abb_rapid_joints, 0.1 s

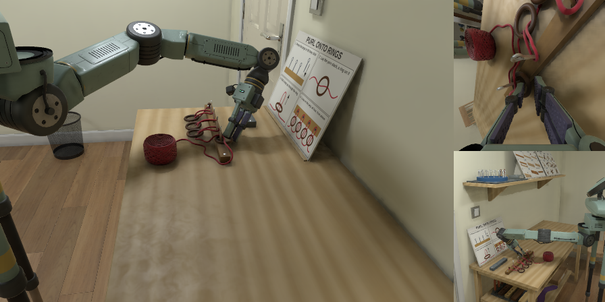R joints -31 103 108 66 41 108 -138, 717 -42 36, -62 -17 -77, 74 20 -64, 18. Torso joints 586. Base. Camera 194 -746 462, 51 71 -49, 82 -57 4
MoveAbsJ [-31.0,103.3,107.8,65.5,41.3,107.8,-137.7], vmax, fine, tool0;
g_MoveTo 18.2;
Set_torso [585.7];
Set_base [0.0,0.0,0.0];

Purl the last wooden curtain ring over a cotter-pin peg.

g_MoveTo 0.2;
Set_base [0.0,0.1,0.0];
